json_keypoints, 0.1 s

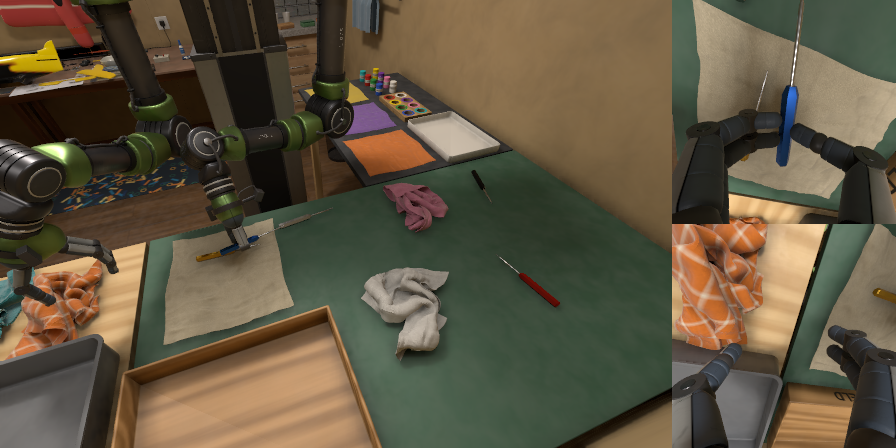R 399 -380 132, -3 8 -100, -41 91 9, 95, tips 0 -56 146, 12 55 147, -12 55 146. L 318 -88 61, 0 0 -100, 96 29 0, 8, tips 0 15 130, 12 -11 130, -12 -11 130. Base. Camera 857 31 600, -70 15 -70, 25 97 -4
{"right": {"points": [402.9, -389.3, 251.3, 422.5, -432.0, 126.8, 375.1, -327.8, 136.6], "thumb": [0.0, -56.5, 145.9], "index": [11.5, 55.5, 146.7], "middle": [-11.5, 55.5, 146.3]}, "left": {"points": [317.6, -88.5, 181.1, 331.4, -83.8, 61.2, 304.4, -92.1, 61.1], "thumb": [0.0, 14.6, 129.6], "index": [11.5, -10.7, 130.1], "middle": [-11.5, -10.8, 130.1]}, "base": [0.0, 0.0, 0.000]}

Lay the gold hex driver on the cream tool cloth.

{"right": {"points": [402.7, -389.3, 251.3, 422.3, -432.0, 126.9, 375.0, -327.9, 136.6], "thumb": [0.0, -56.4, 145.9], "index": [11.5, 55.4, 146.8], "middle": [-11.5, 55.1, 146.3]}, "left": {"points": [307.9, -134.4, 174.6, 318.0, -133.2, 54.6, 298.3, -136.5, 54.6], "thumb": [0.0, 11.0, 128.1], "index": [11.5, -6.7, 127.3], "middle": [-11.5, -6.9, 127.5]}}
